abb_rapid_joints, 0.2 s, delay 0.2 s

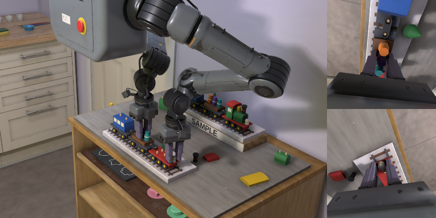R joints 57 41 -115 129 -66 -49 98, 169 -175 85, 0 0 -100, -97 25 0, 25. L joints 72 -5 -125 115 -67 -29 119, 170 -1 97, 0 0 -100, 100 0 0, 27. Torso joints 763. Base. Camera -677 -1137 871, 58 70 -43, 78 -62 4
T_ROB_R: MoveAbsJ [56.9,40.9,-115.1,129.2,-66.4,-48.6,98.2], vmax, fine, tool0;
T_ROB_R: g_MoveTo 24.6;
T_ROB_L: MoveAbsJ [72.5,-4.7,-124.8,115.2,-66.6,-29.5,119.3], vmax, fine, tool0;
T_ROB_L: g_MoveTo 26.7;
Set_torso [762.5];
Set_base [0.0,0.0,0.0];

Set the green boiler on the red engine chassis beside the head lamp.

T_ROB_R: MoveAbsJ [57.3,40.8,-114.9,130.0,-67.6,-48.3,99.5], vmax, fine, tool0;
T_ROB_R: g_MoveTo 30.5;
T_ROB_L: MoveAbsJ [72.9,-4.6,-124.3,115.8,-67.1,-29.3,119.9], vmax, fine, tool0;
T_ROB_L: g_MoveTo 35.2;
Set_base [-0.1,0.0,0.0];
